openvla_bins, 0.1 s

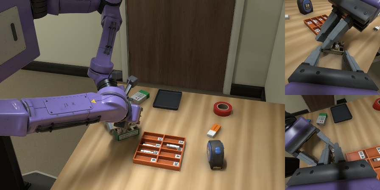R -30 70 1046, 24 22 95, 95 16 -28, 17. L -64 92 1068, 38 86 -33, -90 25 -36, 72. Camera 1486, -1 -83 -55

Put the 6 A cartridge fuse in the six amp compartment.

128 128 128 128 128 128 0 128 128 128 128 128 128 169
